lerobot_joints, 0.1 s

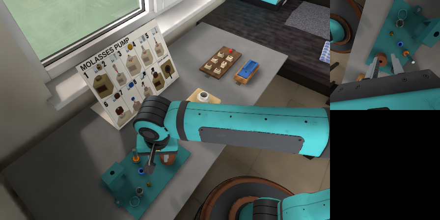R joints -34 -13 118 -1 75 71, 438 251 124, 0 -1 -100, 60 80 -1, 34. Camera 217 403 725, 47 -38 -79, -63 -78 0
{"j1.pos": -34.0, "j2.pos": -12.9, "j3.pos": 118.2, "j4.pos": -0.6, "j5.pos": 74.9, "j6.pos": 70.7, "grip.pos": 31}

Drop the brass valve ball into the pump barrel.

{"j1.pos": -39.4, "j2.pos": -10.4, "j3.pos": 119.8, "j4.pos": 0.1, "j5.pos": 70.6, "j6.pos": 82.4, "grip.pos": 31}
